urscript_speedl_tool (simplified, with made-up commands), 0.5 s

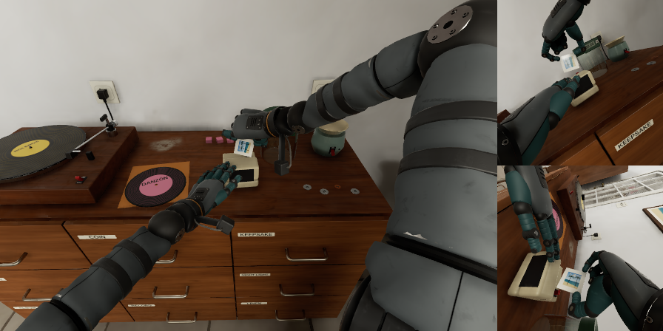R -8 344 551, -5 75 66, -98 -18 13, 28, tips 17 18 107, 16 77 108, 6 45 63, -10 43 56, -22 42 51. L -58 462 431, 30 86 40, -14 46 -88, 31, tips 55 -104 74, 27 -144 97, 4 -156 98, -18 -145 97, -40 -123 85. Camera 1202, 0 61 79, 100 0 0

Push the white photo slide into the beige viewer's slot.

right: speedl(in_tool([-0.003, 0.033, 0.056, -0.08, -0.38, -0.49]), a=5)
right: rq_move(221)
right: set_thumb([0.000, 0.000, 0.000])
right: set_index([0.000, 0.000, 0.000])
right: set_middle([0.000, 0.000, 0.000])
right: set_ring([0.000, 0.000, 0.000])
right: set_little([0.000, 0.000, 0.000])
left: speedl(in_tool([0.000, -0.001, 0.000, 0.00, 0.00, 0.00]), a=5)
left: rq_move(213)
left: set_thumb([0.000, 0.000, 0.000])
left: set_index([0.000, 0.000, 0.000])
left: set_middle([-0.001, 0.004, 0.005])
left: set_ring([0.000, 0.000, 0.000])
left: set_little([0.000, 0.000, 0.000])
